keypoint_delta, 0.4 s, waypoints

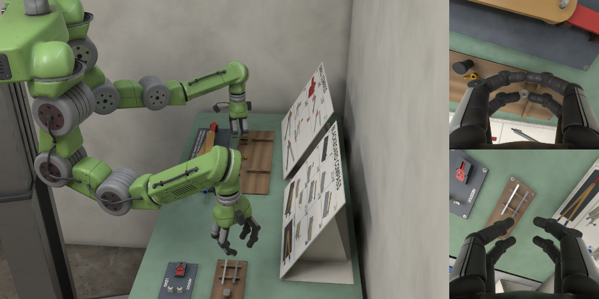R 0 912 1084, 11 99 9, 88 -14 46, 29, tips 18 -23 147, 18 22 147, -18 22 147, -18 -23 147. L 16 997 1800, 1 100 1, -14 -1 99, 0, tips 18 8 130, 18 -5 130, -18 -13 130, -18 14 130. Base. Camera 1035, -2 51 86, 100 4 0

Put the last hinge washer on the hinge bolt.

R500501499505499503497500499t500500499i500501500m500501500r500500500 L436473512499500496499499496t500498499i500502499m500504498r500496498 B500500500
